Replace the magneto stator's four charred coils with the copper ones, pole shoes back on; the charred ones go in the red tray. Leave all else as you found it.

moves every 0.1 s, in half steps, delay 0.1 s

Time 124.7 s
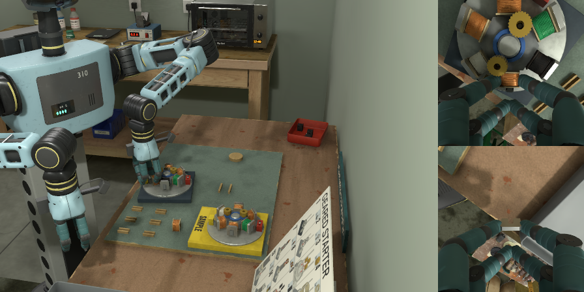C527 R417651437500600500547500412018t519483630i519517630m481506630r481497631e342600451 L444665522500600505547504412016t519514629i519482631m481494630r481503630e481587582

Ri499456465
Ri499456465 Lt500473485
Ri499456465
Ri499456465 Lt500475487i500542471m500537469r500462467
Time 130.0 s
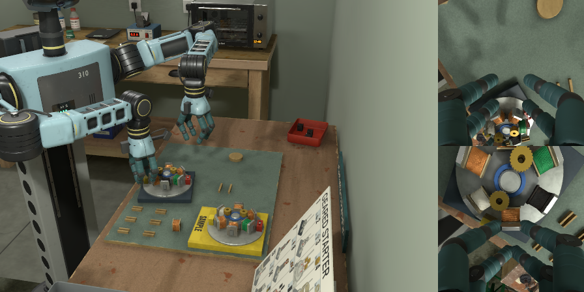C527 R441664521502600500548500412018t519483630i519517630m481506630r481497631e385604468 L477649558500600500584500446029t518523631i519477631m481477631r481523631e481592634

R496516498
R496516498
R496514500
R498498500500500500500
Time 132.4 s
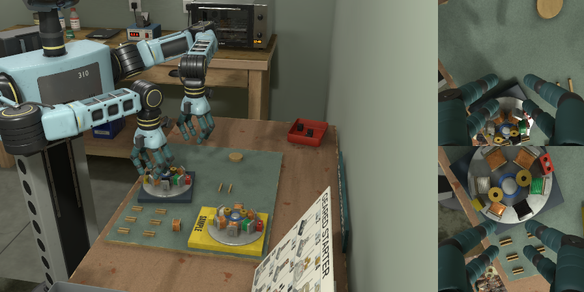C527 R450654515499600500591501458033t519476631i519525631m481524631r481476631e388601471 L477649558500600500584500446029t518523631i519477631m481477631r481523631e481592634

R523520486498444498500
R510520493498472498500
hold
hold
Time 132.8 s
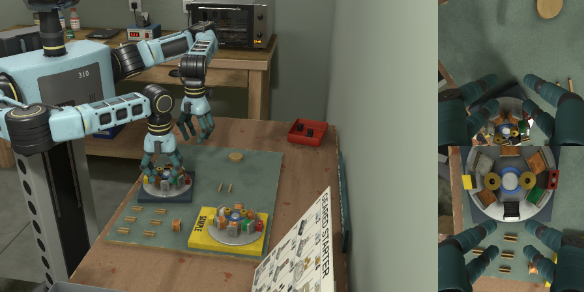C527 R456657512499600500600501497033t519476631i519525631m481524631r481476631e390602473 L477649558500600500584500446029t518523631i519477631m481477631r481523631e481592634

hold
R498498500500500500500
hold
hold
R496514500
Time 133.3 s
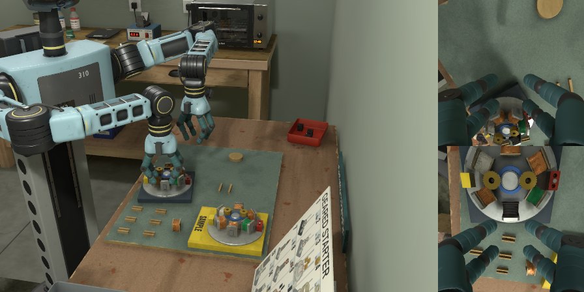C527 R456657512499600500600501499033t519476631i519525631m481524631r481476631e391602473 L477649558500600500584500446029t518523631i519477631m481477631r481523631e481592635

R496530498502500498500
R496540498
R496538498t500505500i500495500m500495500r500505500
R496526500
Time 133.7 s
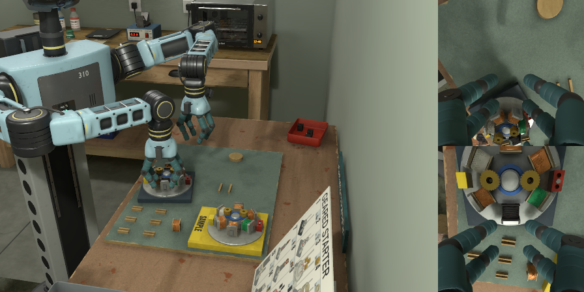C527 R456662512500600500600500499033t519476631i519524631m481524631r481476631e390605473 L477649558500600500584500446029t518523631i519477631m481477631r481523631e481592635

Rt500505500r500505500
R498504500t500505500i500495500m500495500r500505500
Rt500503500i500495500m500496500r500505500
Rt500499500i500501500m500496500r500505500
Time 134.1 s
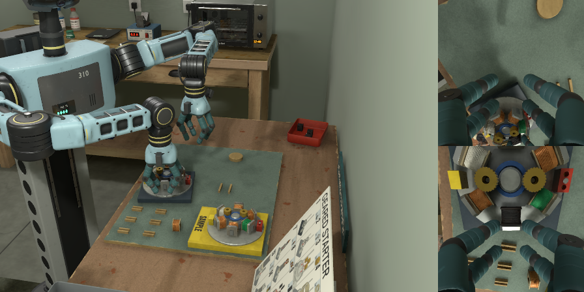C527 R456665512500600500600500499023t519481631i519520631m481518631r481482631e390606473 L477649558500600500584500446029t518523631i519477631m481477631r481523631e481592635

Rt500499500i500501500m500496500r500505500
Rm500496500r500505500
Rm500496500r500505500
Rm500496500r500505500
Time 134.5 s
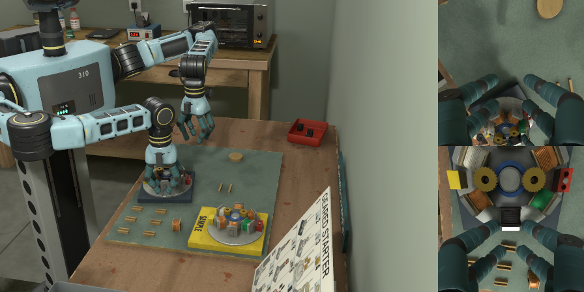C527 R456665512500600500600500499025t519480631i519521631m481514631r481487631e390606473 L477649558500600500584500446029t518523631i519477631m481477631r481523631e481592635

Rm500496500r500505500
Rm500496500r500505500
Rm500496500r500505500
Rm500496500
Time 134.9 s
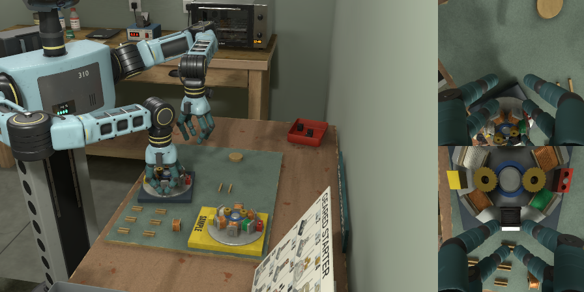C527 R456665512500600500600500499025t519480631i519521631m481509631r481493631e390606473 L477649558500600500584500446029t518523631i519477631m481477631r481523631e481592635

Rm500495500
Rt500507498i500490497m500491496r500509496
Rt500520492i500471487m500475484r500527483
Rt500530484i500458473m500463469r500539467
Rt500531482i500456469m500461465r500541462
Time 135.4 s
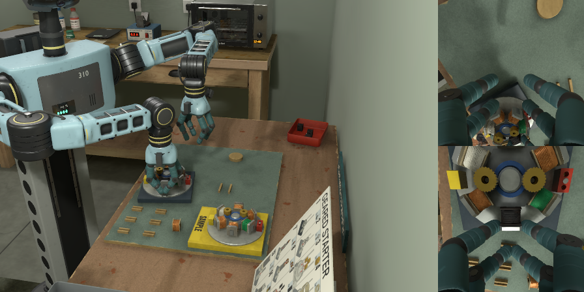C527 R456665512500600500600500499020t519482631i519518631m481506630r481495631e390606473 L477649558500600500584500446029t518523631i519477631m481477631r481523631e481592635

Rt500531482i500456468m500461465r500541462
hold
R496496502
hold
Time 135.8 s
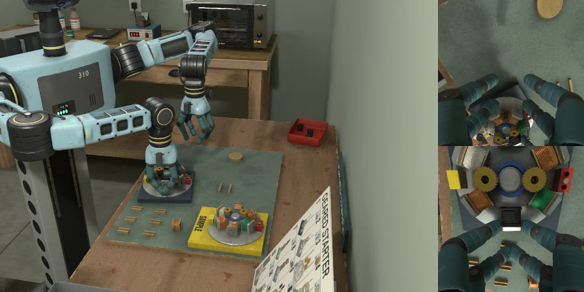C527 R456665512500600500600500499018t519484630i519518631m481505630r481496631e390606473 L477649558500600500584500446029t518523631i519477631m481477631r481523631e481592635

hold
hold
R498488500
R496478500
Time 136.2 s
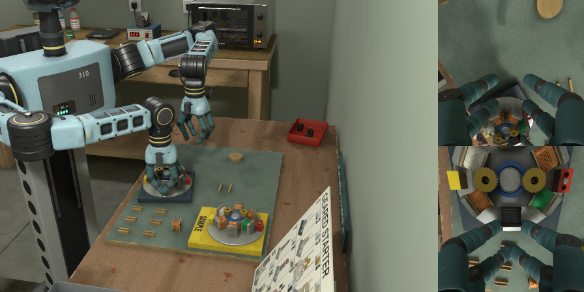C527 R456665512500600500600500499018t519484630i519518631m481505630r481496631e390606473 L477649558500600500584500446029t518523631i519477631m481477631r481523631e481592635

R498468500
R496462500
R496446496500502500500t499529483
R491434483500504500500
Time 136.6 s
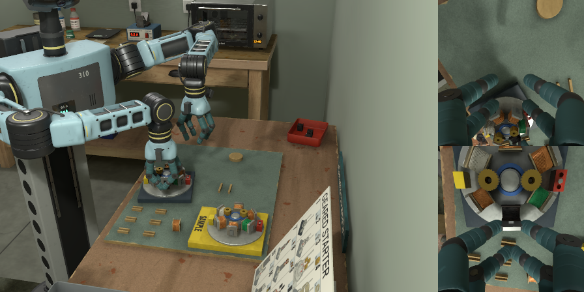C527 R456661512500600500600500499018t519484630i519518631m481505630r481496631e390604473 L477649558500600500584500446029t518523631i519477631m481477631r481523631e481592635

R478442441500512500500
R463464396500522500500 L496500496
R453484361500530500500 L487500479500492500500
R448496345500534500500 L475502454500484500500
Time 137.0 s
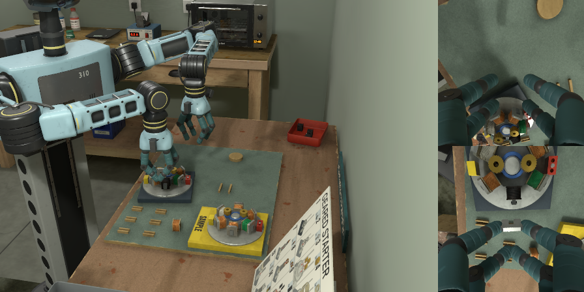C527 R453652505500600500600500493018t518484630i519518631m481505630r481496631e385600468 L477649558500600500584500446029t518523631i519477631m481477631r481523631e481592634

R446500341500534500500 L457506419500472500500
R446500343500534500500 L443510390500462500500
R446500343500534502500 L431512366500452500500e514458341
R446498345498534502500 L424514355498448500500
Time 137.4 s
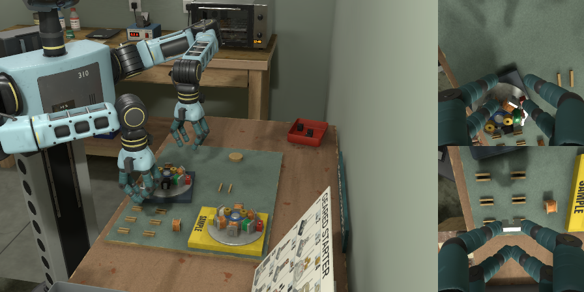C527 R445651478501600501596500473018t518484630i519518631m481505630r481496631e370601458 L472650547500600500591500458029t518523631i519477631m481477631r481523631e485588622

R448500353498532500500 L424514357498448500500
R453498369498530500500 L429516368498452500500
R463498396498524500500t501529484i500456467 L447520401498464500500
R473498428498516500500 L466526438496476500500
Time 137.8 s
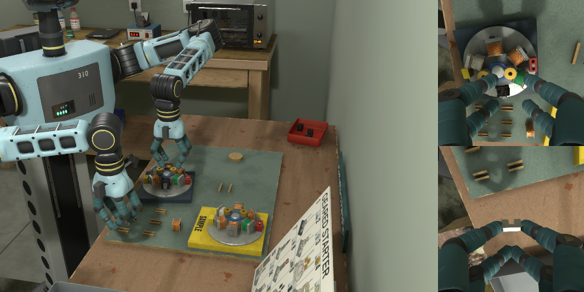C527 R436651453500600501589500455018t518484630i519518631m481505630r481496631e359601454 L459653523500600501599500487029t518523631i519477631m481477631r481523631e483583594

R485498461498508500500 L484522471
L493512492
hold
hold
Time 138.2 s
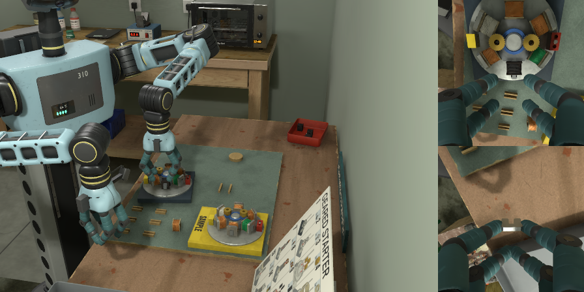C527 R433651443500600501586500449018t519484630i519518631m481505630r481496631e356601453 L455657514500600500600500497029t518523631i519477631m481477631r481523631e481584585

hold
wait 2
R500498504 L500500504
R502498506 L502500504
hold
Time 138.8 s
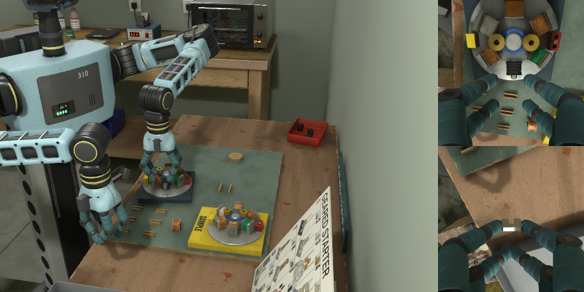C527 R433651443500600500586500449018t519484630i519518631m481505630r481496631e357601453 L455657515500600500600500497029t518523631i519477631m481477631r481523631e481584585

hold
hold
hold
L502516504
Rt499528485i500455466 L504532504502498498500
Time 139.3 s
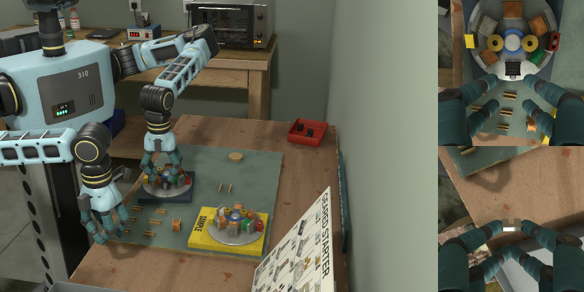C527 R433651443500600500586500449018t519484630i519518631m481505630r481496631e357601453 L455657515500600500600500497029t518523631i519477631m481477631r481523631e481584585

L504544504
L502542504t500494500i500505500m500505500r500495500
L500530504
L498516504t500494500i500505500
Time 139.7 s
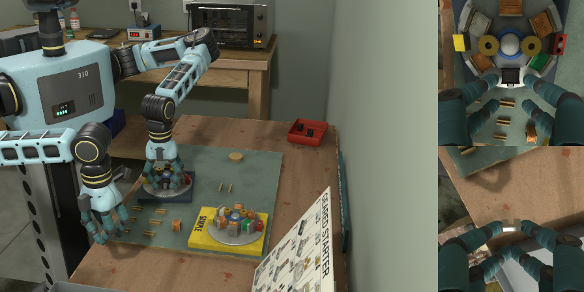C527 R433651443500600500586500449018t518484630i519518631m481505630r481496631e357601453 L456664515501600501600499498025t518520631i519479631m481478631r481521631e481587584

Lt500494500i500505500m500505500r500495500
Lt500499500i500500499m500505500r500495500
Li500499500r500495500
Lt500500499m500505500r500495500
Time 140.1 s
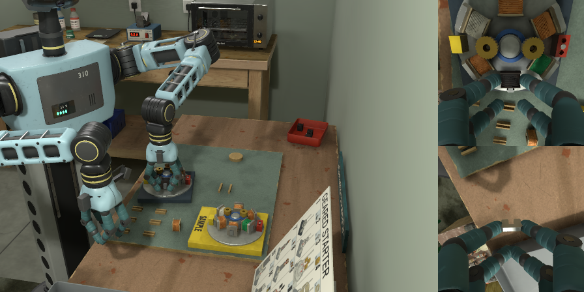C527 R433651443500600500586500449018t518484630i519518631m481505630r481496631e357601453 L456665515501600501600499498020t518518632i519481631m481484631r481516631e482587584

Lm500505500r500495500
Lr500495500
Lm500505500r500495500
Lm500505500r500495500
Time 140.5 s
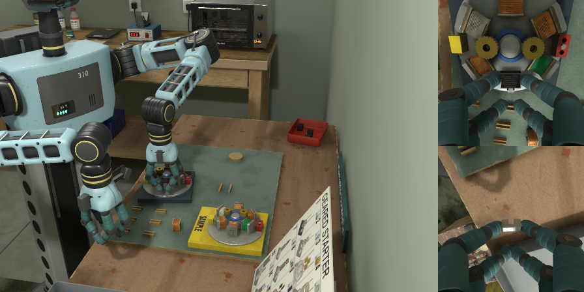C527 R433651443500600500586500449018t518484630i519518631m481505630r481496631e357601453 L456665515501600501600499498022t518518631i519480631m481489631r481510631e482587584

Lr500495500
Lm500505500r500496500
Lt500493498i500511497m500509496r500491496
Lt500481491i500529486m500526483r500475483
Lt500470483i500542472m500538468r500462467
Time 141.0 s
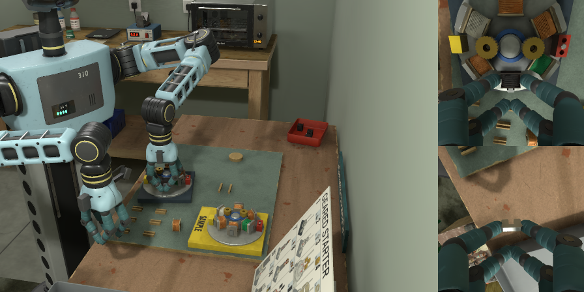C527 R433651443500600500586500449018t518484630i519518631m481505630r481496631e357601453 L456665515501600501600499498020t518518631i519481631m481493631r481506631e482587584

Rt501528485i499455465 Lt500469482i500543469m500539465r500461464
Ri499455465 Li500543469
Ri499455465
Ri499455465
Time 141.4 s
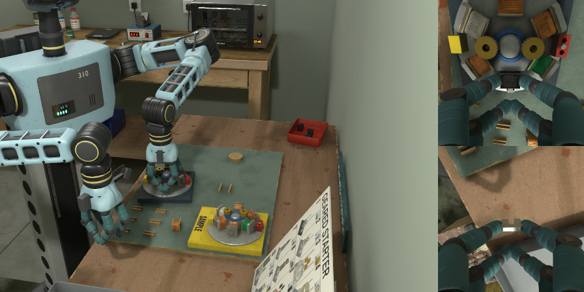C527 R433651443500600500586500449018t519484630i519518631m481505630r481496631e357601453 L456665515501600501600499498016t518515630i519483631m481495630r481504630e482588584

Ri499455465
Ri499455465
Ri499455465
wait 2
L497498490
L497498480
L496498470
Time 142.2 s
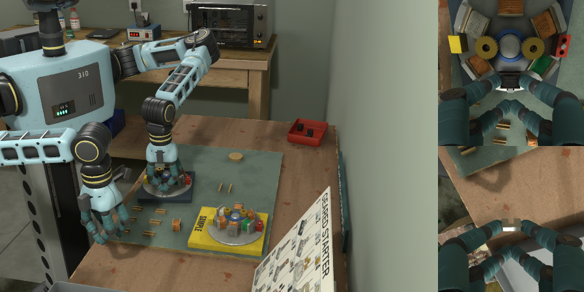C527 R433651443500600500586500449018t519484630i519518631m481505630r481496631e357601453 L456665515501600501600499498016t518515630i519483631m481495630r481504630e482588583

R498500500 L496498466
L498494464
L498488466
L498462470
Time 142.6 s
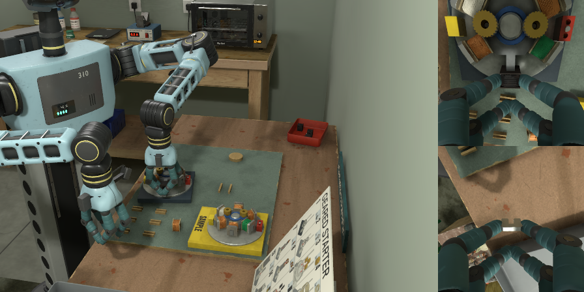C527 R433651443500600500586500449018t519484630i519518631m481505630r481496631e357601453 L456665510501600501600499498016t519515630i519483631m481495630r481504630e480588579

L503434482498502500500
L523424513500516500500
L551430549500532500500
L578454583502548500500e530486590
